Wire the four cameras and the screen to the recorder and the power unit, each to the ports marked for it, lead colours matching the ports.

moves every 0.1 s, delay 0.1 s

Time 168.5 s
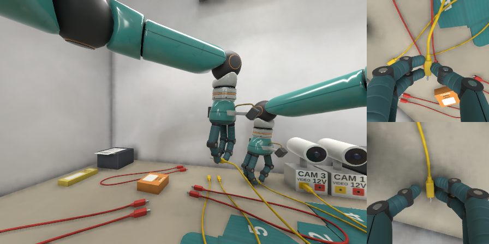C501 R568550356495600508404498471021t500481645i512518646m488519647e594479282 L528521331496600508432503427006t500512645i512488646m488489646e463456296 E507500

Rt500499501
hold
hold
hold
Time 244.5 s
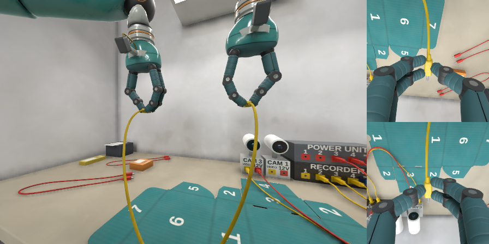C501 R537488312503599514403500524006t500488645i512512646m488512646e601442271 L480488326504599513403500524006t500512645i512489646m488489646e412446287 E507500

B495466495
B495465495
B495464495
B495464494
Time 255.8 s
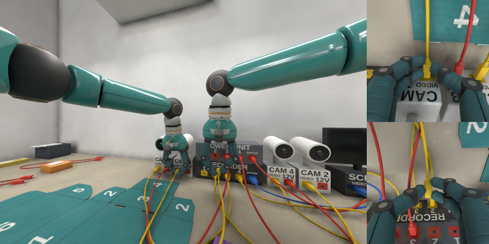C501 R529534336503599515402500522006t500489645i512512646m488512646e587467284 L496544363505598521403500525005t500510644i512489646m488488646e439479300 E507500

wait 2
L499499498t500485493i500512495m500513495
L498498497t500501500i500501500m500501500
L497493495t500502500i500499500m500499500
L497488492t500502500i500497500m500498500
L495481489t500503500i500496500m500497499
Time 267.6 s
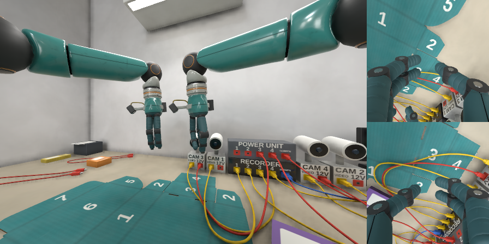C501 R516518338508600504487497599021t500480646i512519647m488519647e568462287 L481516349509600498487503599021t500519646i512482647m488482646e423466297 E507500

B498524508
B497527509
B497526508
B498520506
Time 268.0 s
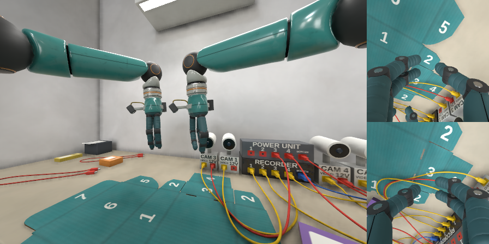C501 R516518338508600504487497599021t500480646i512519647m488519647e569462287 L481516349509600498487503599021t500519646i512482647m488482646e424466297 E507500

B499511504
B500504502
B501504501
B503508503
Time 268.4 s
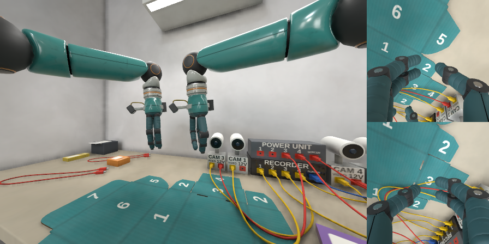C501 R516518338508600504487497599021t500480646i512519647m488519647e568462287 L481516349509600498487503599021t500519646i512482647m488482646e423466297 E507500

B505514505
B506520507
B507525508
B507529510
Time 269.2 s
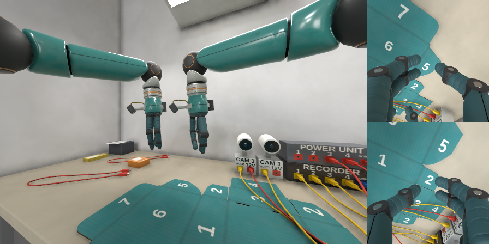C501 R516518338508600504487497599021t500480646i512519647m488519647e568462287 L481516349509600498487503599021t500519646i512482647m488482646e423466297 E507500

B510535512
B510535512
B509533511
B508530511
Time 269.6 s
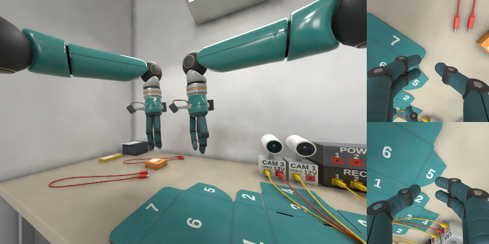C501 R516518338508600504487497599021t500480646i512519647m488519647e568462287 L481516349509600498487503599021t500519646i512482647m488482646e424466297 E507500

B507527510
B507523508
B506519506
B504514505
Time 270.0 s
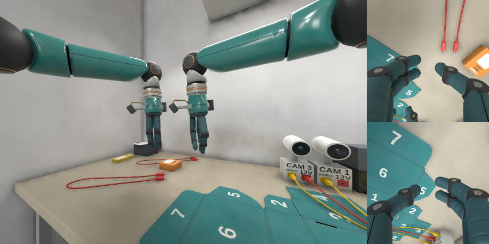C501 R516518338508600504487497599021t500480646i512519647m488519647e568462287 L481516349509600498487503599021t500519646i512482647m488482646e424466297 E507500

B502509503
B501504501
B505505502
B512512506
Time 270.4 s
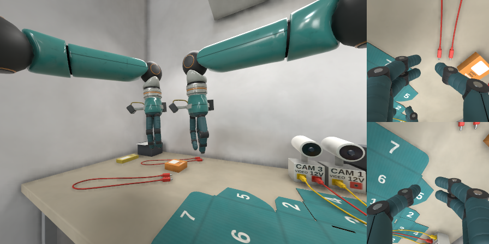C501 R516518338508600504487497599021t500480646i512519647m488519647e568462288 L481515349509600499487503599021t500519646i512482647m488482646e423466298 E507500

B520520509
B527526512
B529528513
B526526512
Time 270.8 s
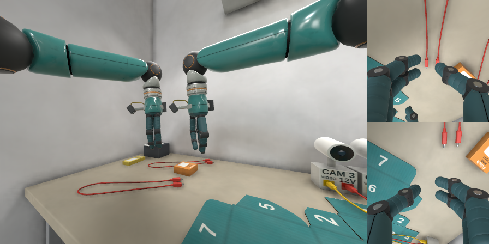C501 R516518338508600504487497599021t500480646i512519647m488519647e569462287 L481516349509600498487503599021t500519646i512482647m488482646e424466297 E507500

B521521509
B513513506
hold
hold
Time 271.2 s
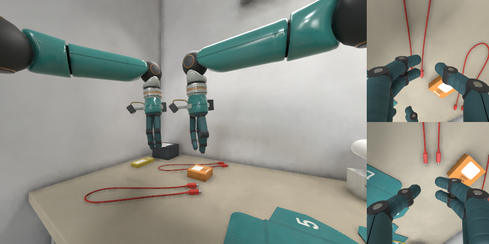C501 R516518338508600504487497599021t500480646i512519647m488519647e569462287 L481516349509600498487503599021t500519646i512482647m488482646e424466296 E507500

hold
hold
hold
hold
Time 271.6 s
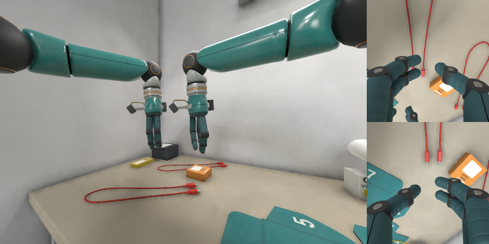C501 R516518338508600504487497599021t500480646i512519647m488519647e568462287 L481516349509600498487503599021t500519646i512482647m488482646e424466297 E507500

hold
hold
hold
hold
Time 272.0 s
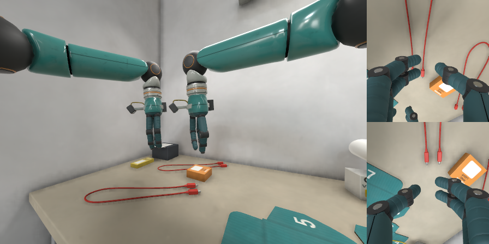C501 R516518338508600504487497599021t500480646i512519647m488519647e568462287 L481516349509600498487503599021t500519646i512482647m488482646e423466297 E507500

R496513500 L497500502
R492528499500501500500 L495500503
R489541499 L492500504
R489548500500501500500 L490500506
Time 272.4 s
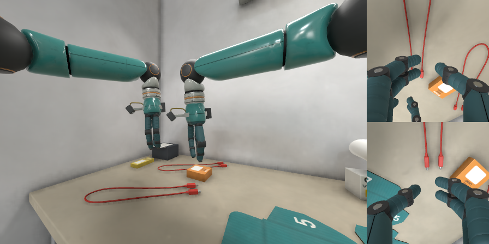C501 R513529338508600504488497599021t500480646i512519647m488519647e566468288 L479515350509600498487503599021t500519646i512482647m488482646e423466297 E507500

R492547500 L491500506
R495538500e494519500 L493500504
R497529500e495513500 L495500503
R499519500 L496500502
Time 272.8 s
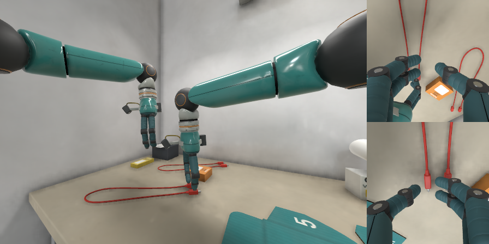C501 R510546338508600504488497599021t500480646i512519647m488519647e563477288 L475515352509600498487503599021t500519646i512482647m488482646e422466296 E507500

R500512500
R500506500 L499500501
R500503500
hold
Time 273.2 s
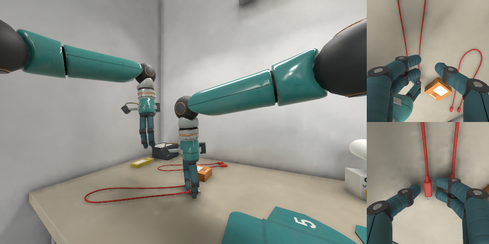C501 R510549338508600504488497599021t500481645i512519647m488519647e562479289 L475516352509600498487503599021t500519646i512482647m488482646e422467297 E507500

hold
hold
hold
R499501500t500501500i500498500m500498500
Rt500505500i500494500m500495500
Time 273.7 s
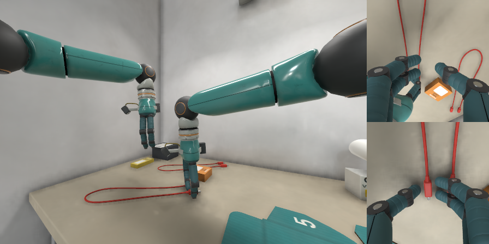C501 R510549338508600504488497599020t500481645i512518647m488519647e562479289 L475516352509600498487503599021t500519646i512482647m488482646e422467297 E507500

hold
R499500500t500505500i500494500m500495500
R500496500t500505500i500494500m500495500
R500490500t500505500i500494500m500495500
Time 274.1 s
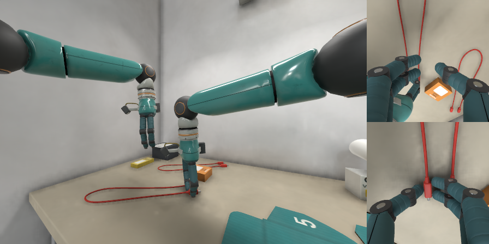C501 R510549338508600504488497599011t500486645i512513647m488514647e562479288 L475516352509600498487503599021t500519646i512482647m488482646e422467297 E507500

R501482499t500501500i500499500m500499500
R502477496t500508496i500493497m500494497 L502500499
R505471491t500516492i500487494m500488495 L513500497
R509466485t500521488i500483491m500484492 L526500495
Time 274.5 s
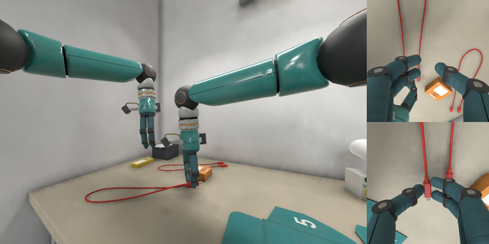C501 R510540336508600504488497599008t500487646i512511647m488512647e564475289 L476516352509600498487503599021t500519646i512482647m488482646e422466297 E507500

R514468478t500520490e527478496 L538500494
R517473472t500520490i500483492m500484493e531479494 L546500492
R520479468499500500500 L549500491500501500500
R520483468 L547501492
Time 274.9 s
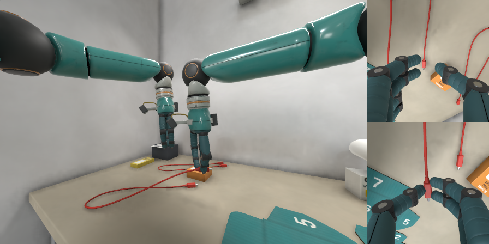C501 R517527326508600504488497599006t500488645i512511646m488511646e575466287 L493515349509600498487503599021t500519646i512482647m488482646e432467299 E507500

R517489473 L539501493
R512493479 L529500495e524496500
R506497489 L514500498
L504500499
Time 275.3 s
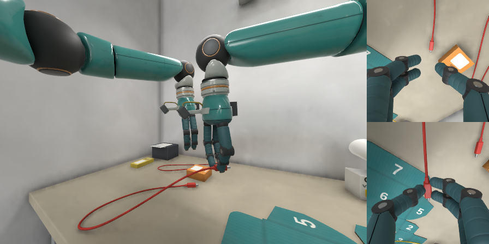C501 R524523315507600504488497599006t500488645i512511646m488511646e587463284 L509516347508600498488503599021t500519646i512482647m488482646e446466300 E507500

L499501500500500500500
hold
R500500500 L500500500
L500502500
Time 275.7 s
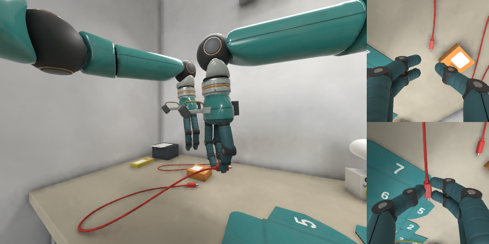C501 R524523315508600503488498599006t500488645i512511646m488511646e588463283 L509516347508600498488503599021t500519646i512482647m488482646e447466300 E507500

L500513501500501500500
L501528503500503500500
L501541504500503500500
L501548503500503500500
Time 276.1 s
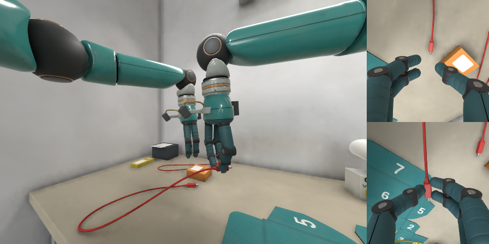C501 R524523315508600503488498599006t500488645i512511646m488511646e588463283 L509524348508600498491503600021t500519646i512482647m488482646e447469300 E507500

L501545502
L501539501500502500500
L500527501
L500519500e501506499
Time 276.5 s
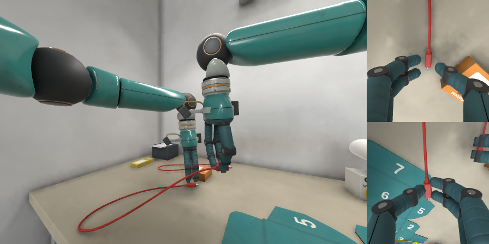C501 R524523315508600503488498599006t500488645i512511646m488511646e588463283 L510544348508600497494503600021t500519646i512482647m488482646e449482300 E507500

L500512500
L500506500
L500503500
hold
Lt500501500
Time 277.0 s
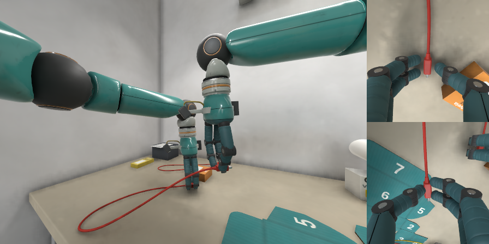C501 R524523315508600503488497599006t500488645i512511646m488511646e588463283 L510547349508600498494502600020t500519645i512482647m488482646e450482300 E507500

hold
L499502500t500497500i500505499m500504500
L498501500t500496500
L497500500i500506500
Lt500496500i500505500m500504500
R500499500500499500500 L499499500t500496500i500504500m500504500
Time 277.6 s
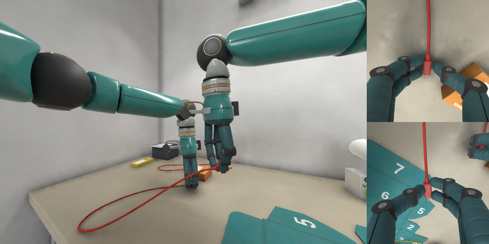C501 R524523315507600503488498599006t500488645i512511646m488511646e588463283 L509547349508600498494503600013t500516645i512486646m488485646e449482300 E507500

R502494499500494500500 L500495500i500505500m500504500
R504488499500489499500 L500489500t500501500i500501500m500501500
R506483498500483499500 L499481499501498500500t500493497i500506497m500505498
R508480497500479499500 L497474497501495500500t500485493i500512494m500511495
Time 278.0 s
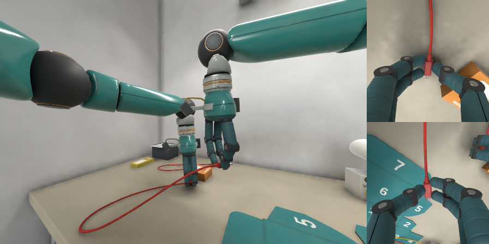C501 R525519315508600504476498597006t500488645i512511646m488511646e590460282 L509543349508600498494503600010t500515646i512489647m488487647e448480300 E507500

R508479497500479499500 L491464494500490500500t500479489i500516492m500515493
R508478498500479498500 L486457490500483500500t500480490i500515493
R508478497500478498500e507487494 L481455487501478499500e468474498
R508478497500478499500e508487493 L479456484501475499500e466473496
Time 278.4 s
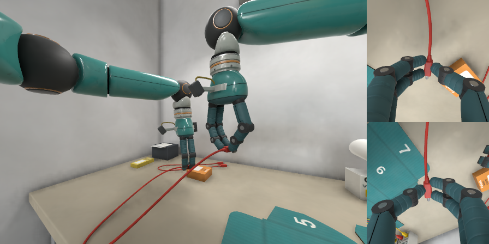C501 R528511314508599507449498586006t500488645i512511646m488511646e592457281 L505529346508600500478502598007t500512644i512490646m488488646e441474300 E507500

R508478497500478499500 L477458483501472499500m500515494
R508479497500478499500 L476461482501470500500
R508478498501478498500 L475460481501469500500
R508478498501479498500 L475462481501468500500
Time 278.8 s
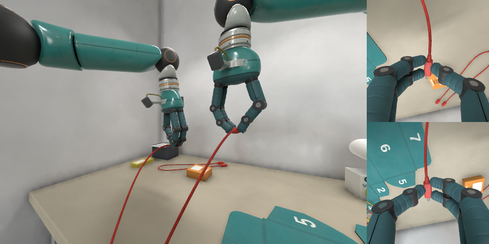C501 R532499313506599510421499561006t500488645i512511646m488511646e597451277 L494508337509599507436500577006t500512644i512490646m488488646e423460296 E507500

R508478497500478499500 L474461480501467500500e475475486
R508479497500479499500 L474463480501467500500e478475485
R507483498501482499500 L478470483501472500500e483480487
R505487499501487499500 L484479488501480500500
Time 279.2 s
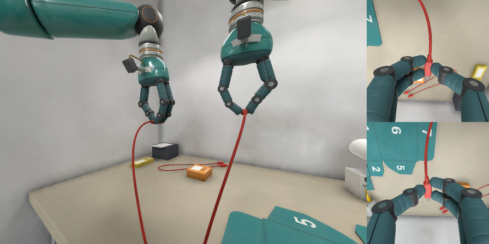C501 R536490312504599513406500533006t500488645i512511646m488511646e600449274 L483492328505599513407500537006t500512644i512490646m488489646e413450289 E507500

R503494500500493500500 L491490495500489500500
L498496499
hold
hold
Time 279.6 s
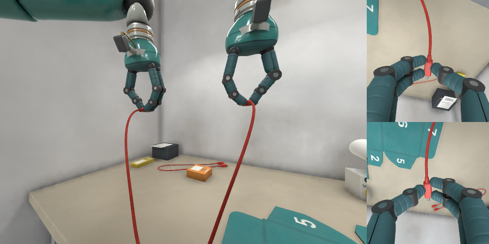C501 R537488312503599513403500524006t500488645i512511646m488511646e601448274 L479488326503599514403500524006t500512644i512490646m488489646e411448288 E507500

hold
hold
hold
hold
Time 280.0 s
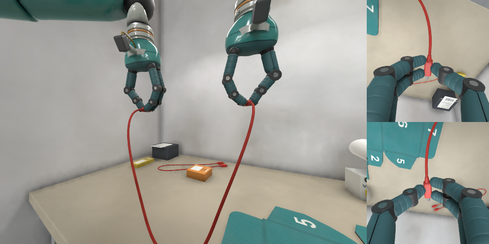C501 R537488312503599513403500524006t500488645i512511646m488511646e601448274 L480488326503599514403500524006t500512644i512490646m488489646e411448288 E507500

hold
hold
hold
hold
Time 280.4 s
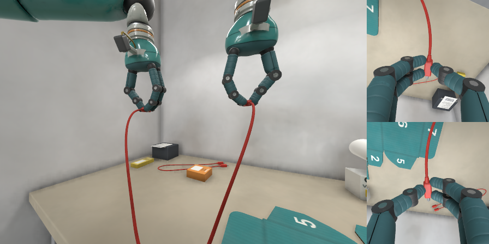C501 R537488312503599513403500524006t500488645i512511646m488511646e601448274 L480488326503599514403500524006t500512644i512490646m488489646e411448288 E507500

hold
hold
hold
hold
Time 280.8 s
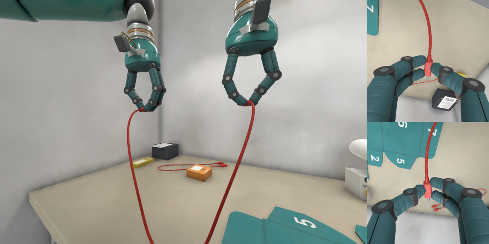C501 R537488312503599513403500524006t500488645i512511646m488511646e601448274 L480488326503599514403500524006t500512644i512490646m488489646e411448288 E507500

hold
hold
hold
B497498499
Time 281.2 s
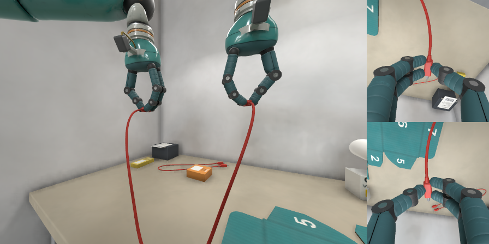C501 R537488312503599513403500524006t500488645i512511646m488511646e601448274 L480488326503599514403500524006t500512644i512490646m488489646e411448288 E507500

B488491495
B477483491
B469478488
B468477488
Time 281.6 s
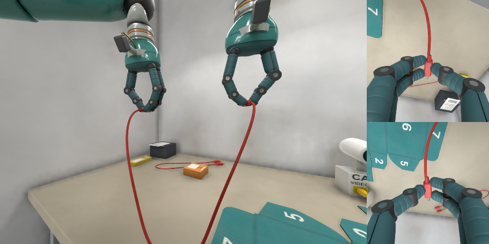C501 R537488312503599513403500524006t500488645i512511646m488511646e601448273 L480488326504599513403500524006t500512644i512490646m488489646e412448287 E507500

B474481490
B485489495
B496496498
B500496498
